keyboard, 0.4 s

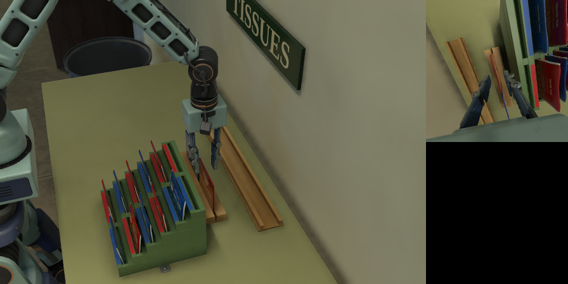R -24 823 980, 0 100 0, -95 0 -32, 36. Base. Camera 971, 0 61 79, 100 1 0

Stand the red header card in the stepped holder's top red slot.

> d1 f32 w2 x20
